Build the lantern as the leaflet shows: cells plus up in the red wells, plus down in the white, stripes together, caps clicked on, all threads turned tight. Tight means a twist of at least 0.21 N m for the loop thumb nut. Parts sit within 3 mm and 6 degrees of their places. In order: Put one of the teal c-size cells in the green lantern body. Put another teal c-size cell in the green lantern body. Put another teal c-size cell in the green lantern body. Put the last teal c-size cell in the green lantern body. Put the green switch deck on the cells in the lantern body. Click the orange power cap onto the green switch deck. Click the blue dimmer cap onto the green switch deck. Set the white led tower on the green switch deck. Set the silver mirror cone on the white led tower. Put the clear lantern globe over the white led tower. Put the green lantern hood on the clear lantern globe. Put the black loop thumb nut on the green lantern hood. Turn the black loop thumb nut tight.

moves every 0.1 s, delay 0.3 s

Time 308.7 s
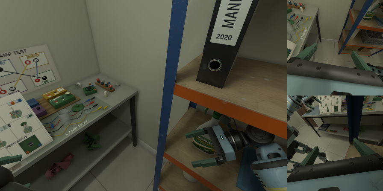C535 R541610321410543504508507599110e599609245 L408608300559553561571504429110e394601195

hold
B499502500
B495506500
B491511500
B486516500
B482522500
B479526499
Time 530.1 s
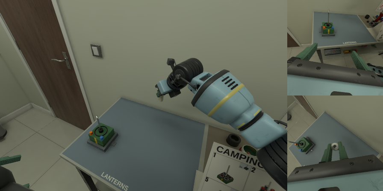C535 R518588376471579555588499547020e579563281 L407607300559553561571503429110e395600197

B493530557
B494527552
B495524545
B496520538
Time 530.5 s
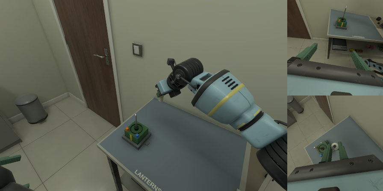C535 R519587376471579555588499547020e579563281 L408607300559553561571503429110e395600196

B496516530
B497512522
B499507513
hold
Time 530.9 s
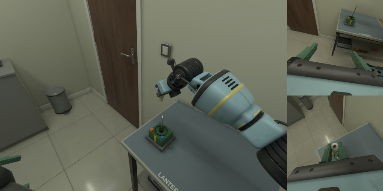C535 R519587376472579555588499547020e578563282 L408608300559553561571503429110e395600195

hold
hold
hold
hold
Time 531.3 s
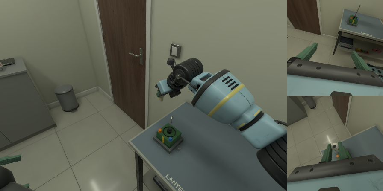C535 R519587376472579555588499547020e576563283 L408608300559553561570503429110e394600194

hold
hold
R499507490
R498514479
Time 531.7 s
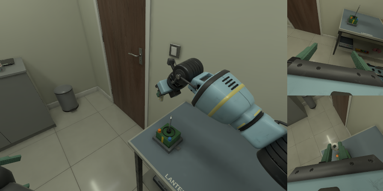C535 R519587376471579555588499547020e576563284 L408607300559553561571503429110e394600194

R498521469500499500500
R497523465
R497521470
R498514480499499501500
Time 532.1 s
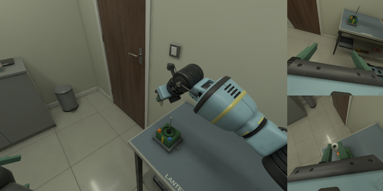C535 R518591370471578555588499547020e579567282 L408608300559553561571503429110e394600194

R499507490
hold
hold
R511500505
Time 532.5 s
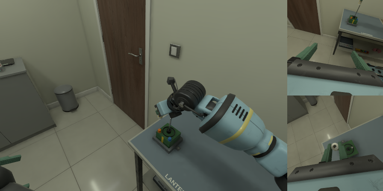C535 R517599359470578554587500548020e587575277 L408607300559553561571504429110e394600194

R523500510
R532501514
R532502514
R521505509500501499500
